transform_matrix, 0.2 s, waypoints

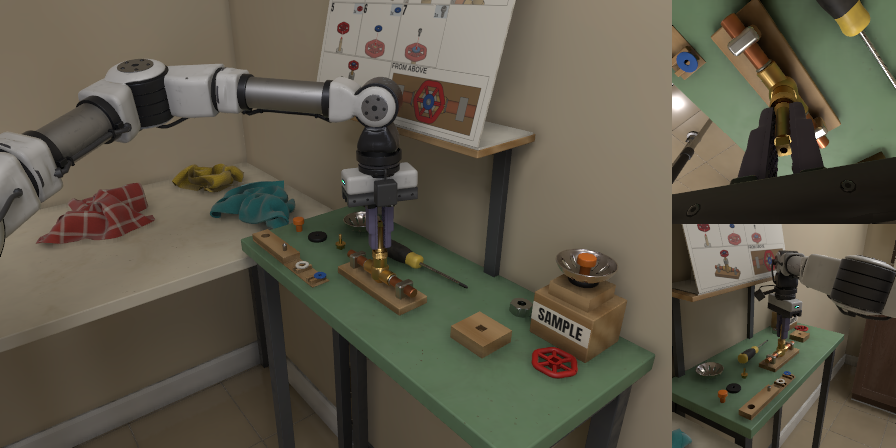R 774 -172 91, 0 -1 -100, 81 -59 0, 11. Camera 161 -648 485, 66 62 -42, 67 -74 -4
matrix: 0.590 0.807 -0.002 0.774 0.807 -0.590 -0.007 -0.172 -0.007 0.002 -1.000 0.091; gripper: 0.011

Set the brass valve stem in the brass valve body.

matrix: 0.904 0.428 0.002 0.774 0.428 -0.904 -0.009 -0.171 -0.002 0.009 -1.000 0.089; gripper: 0.000
